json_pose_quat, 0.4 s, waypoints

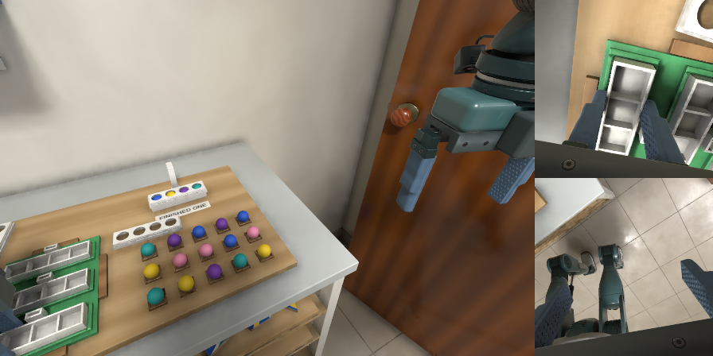R 323 -258 256, 0 0 -100, 0 -100 0, 110. L 320 339 48, 1 0 -100, 94 34 1, 35. Base. Camera 116 -10 449, 81 -10 -58, -12 -99 0
{"right": {"position": [0.323, -0.258, 0.256], "rotation": [0.000, -1.000, 0.000, 0.000], "gripper": 0.110}, "left": {"position": [0.320, 0.339, 0.048], "rotation": [0.003, 0.573, 0.820, 0.005], "gripper": 0.035}, "base": [0.000, 0.000, 0.000]}

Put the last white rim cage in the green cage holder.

{"right": {"position": [0.324, -0.258, 0.256]}, "left": {"position": [0.320, 0.339, 0.042], "gripper": 0.047}}
